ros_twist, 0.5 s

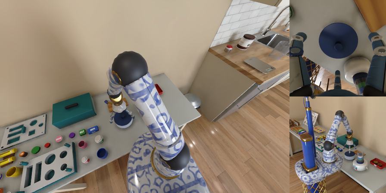R 425 178 119, -1 0 -100, 45 -89 -1, 142, tips 0 -89 143, 77 44 143, -77 44 143. Base. Head -17 53. Camera 11 130 829, 58 -17 -80, -29 -96 0

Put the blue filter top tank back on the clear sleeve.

twist: {linear: {x: 0.005, y: 0.001, z: -0.111}, angular: {x: 0.01, y: -0.02, z: 0.00}}
gripper: {position: 0.142}
thumb: {thumb_x: 0.000, thumb_y: 0.000, thumb_z: 0.000}
index: {index_x: 0.000, index_y: 0.000, index_z: 0.000}
middle: {middle_x: 0.000, middle_y: 0.000, middle_z: 0.000}
cmd_vel: {linear: {x: 0.000, y: 0.000}, angular: {z: 0.000}}
head: {pan: 0.00, tilt: 0.00}
